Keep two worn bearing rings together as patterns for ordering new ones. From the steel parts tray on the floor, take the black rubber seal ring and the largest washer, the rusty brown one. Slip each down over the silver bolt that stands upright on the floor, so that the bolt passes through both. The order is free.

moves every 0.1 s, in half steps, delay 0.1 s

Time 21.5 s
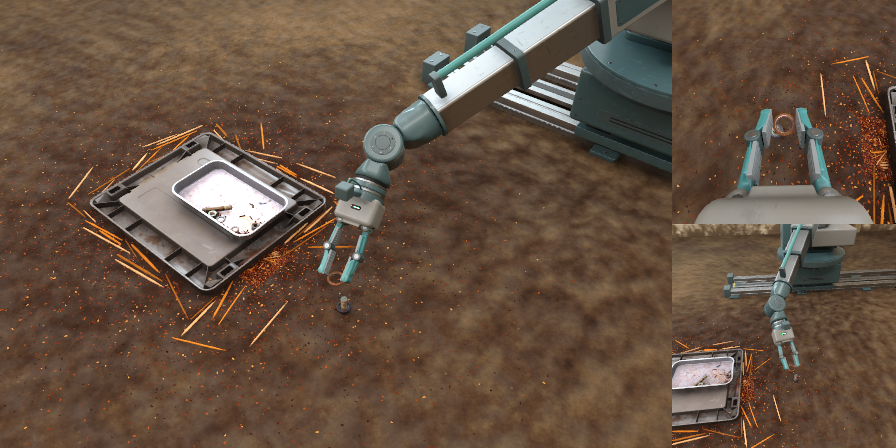C544 R494706433461559429412500548030e536661483

R510528490
R504518495
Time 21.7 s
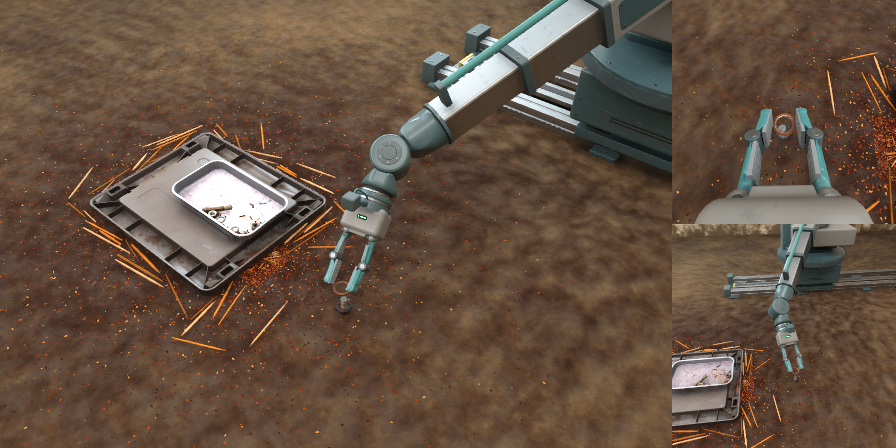C544 R495709431461559429412500548030e538664481

R501512498
hold
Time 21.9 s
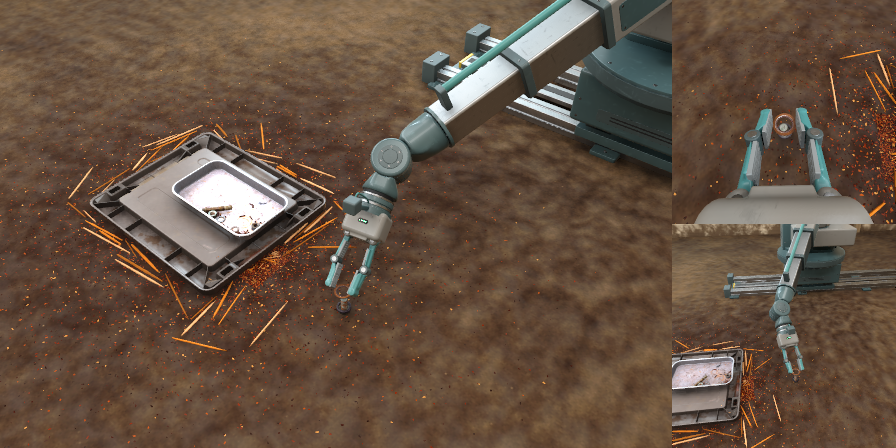C544 R496710431461559429412500548030e538666481

hold
hold
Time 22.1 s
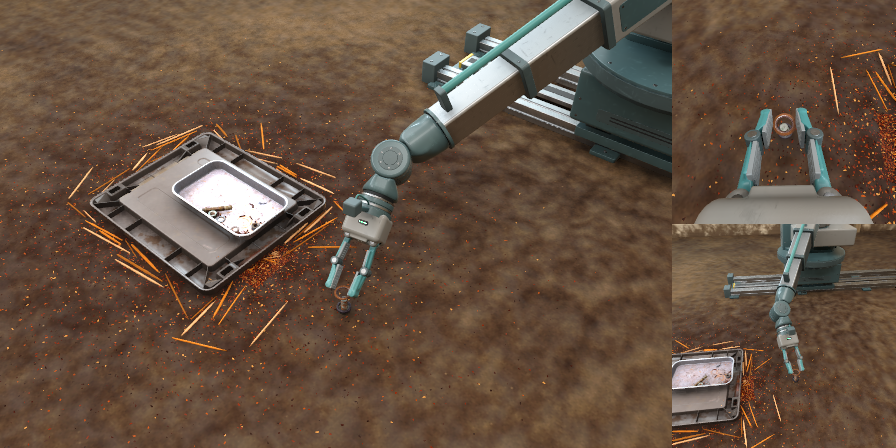C544 R496711431461559430412500548030e538666480

R500506500
R502514501
R503524500
